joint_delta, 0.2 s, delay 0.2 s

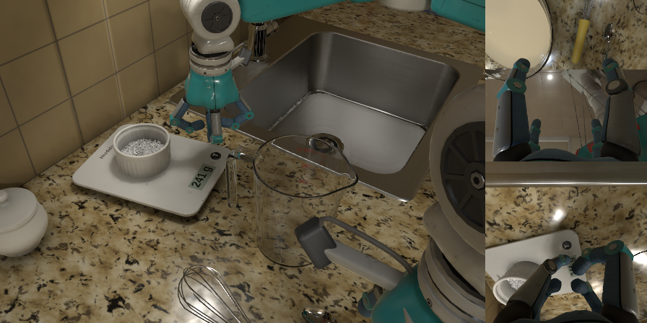R joints 63 80 -66 74 95 -82 -81, 485 -539 63, 1 0 -100, 1 100 0, 6, tips 0 0 123, 19 0 91, 0 19 91, -19 0 91. L joints 100 15 -66 76 -83 98 -8, 415 -59 192, 0 0 -100, 0 -100 0, 126, tips 0 73 123, 73 0 123, 0 -73 123, -73 0 123. Torso joints 482. Camera 559 46 513, -16 -74 -65, -98 19 2

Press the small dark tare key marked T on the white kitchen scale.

R490505500505500509498501t500500500i500500500m500500500r500500500
